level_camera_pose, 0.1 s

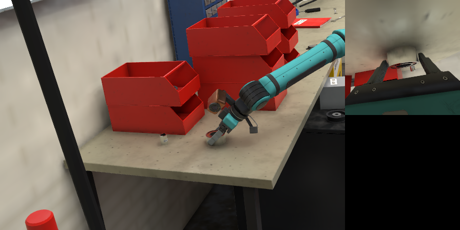R 49 729 1618, -68 70 24, -35 -1 -94, 83. Camera 751, -5 36 93, 99 15 0
R512682654432570524465499406083

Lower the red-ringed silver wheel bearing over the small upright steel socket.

R512682654432570524465499406033
